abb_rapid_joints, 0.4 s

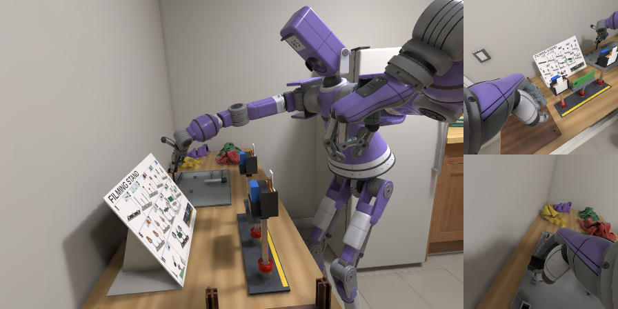R joints 104 29 -102 33 56 -80 137, 653 -466 913, 34 -17 -93, -43 -90 1, 24, tips 15 26 124, 24 64 126, 6 65 125, -10 40 66. L joints 115 62 -59 49 104 -95 -33, 533 452 1160, -13 -22 -97, -86 51 0, 13, tips 15 -33 124, 24 -60 126, 6 -61 125, -10 -40 66. Torso joints 450. Base. Camera 914 755 1283, -42 -87 -25, -89 45 -6
T_ROB_R: MoveAbsJ [104.1,29.2,-101.7,32.9,55.9,-79.8,136.6], vmax, fine, tool0;
T_ROB_R: g_MoveTo 23.8;
T_ROB_R: Set_thumb [15.0,25.9,124.1];
T_ROB_R: Set_index [23.7,64.0,125.5];
T_ROB_R: Set_middle [6.3,65.4,125.1];
T_ROB_R: Set_ring [-10.0,40.5,65.5];
T_ROB_L: MoveAbsJ [115.5,61.6,-59.2,48.6,103.9,-95.2,-33.3], vmax, fine, tool0;
T_ROB_L: g_MoveTo 12.7;
T_ROB_L: Set_thumb [15.2,-32.9,124.0];
T_ROB_L: Set_index [23.8,-60.4,125.6];
T_ROB_L: Set_middle [5.9,-60.8,125.2];
T_ROB_L: Set_ring [-10.0,-40.1,66.0];
Set_torso [450.4];
Set_base [0.0,0.0,0.0];

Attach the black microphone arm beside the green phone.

T_ROB_R: MoveAbsJ [105.2,30.2,-101.5,34.8,55.7,-81.1,136.7], vmax, fine, tool0;
T_ROB_R: g_MoveTo 8.0;
T_ROB_R: Set_thumb [16.0,39.6,121.3];
T_ROB_R: Set_index [22.7,56.1,123.5];
T_ROB_R: Set_middle [6.3,60.8,123.0];
T_ROB_R: Set_ring [-10.0,40.5,61.2];
T_ROB_L: g_MoveTo 12.4;
T_ROB_L: Set_index [23.8,-61.0,125.7];
T_ROB_L: Set_ring [-10.0,-40.1,66.1];
Set_base [-0.2,-0.2,0.0];
